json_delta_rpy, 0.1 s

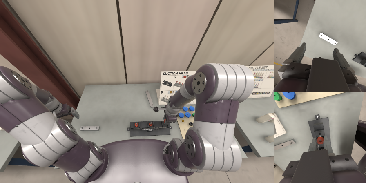R 275 -210 142, -1 0 -100, -100 1 1, 24. L 297 413 189, 0 -1 -100, 30 -96 1, 94. Base. Camera 17 -3 785, 63 -3 -78, -5 -100 0

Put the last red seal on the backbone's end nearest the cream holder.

{"right": {"position": {"x": -0.3, "y": -0.2, "z": -2.2}, "grip": 0.15}}
